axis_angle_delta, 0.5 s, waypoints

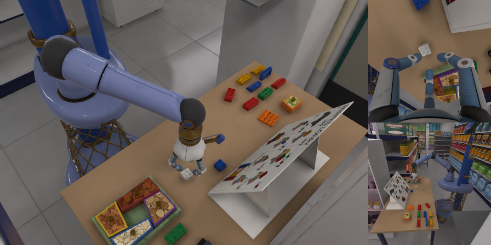R 574 179 95, 0 0 -100, 68 -74 0, 38, tips 0 -27 146, 23 13 146, -23 13 146. Base. Camera 946 -70 873, -53 33 -78, 52 85 0

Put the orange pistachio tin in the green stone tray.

position: -5.1 15.1 0.0; rotation: 0.00 0.00 1.00 35.8; gripper: 3.8; thumb: 0.0 0.1 0.0; index: 0.0 0.0 0.0; middle: 0.0 0.0 0.0
